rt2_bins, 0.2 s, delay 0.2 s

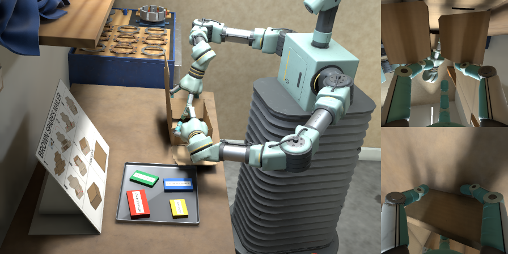R 516 -78 878, 33 12 -94, -80 57 -20, 77, tips 0 -43 147, 38 22 145, -45 26 147. L 538 120 954, -6 -99 -14, 86 2 -51, 49, tips 0 32 147, 28 -17 147, -28 -16 147. Base. Camera 922 1488 1787, -24 -82 -52, -97 23 8

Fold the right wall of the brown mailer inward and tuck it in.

0 128 126 132 111 122 152 112 128 128 128 128 128 129 130 127 128 128 128 128 128 128 128 149 128 128 128 128 128 128 128 128 128 128 128 128
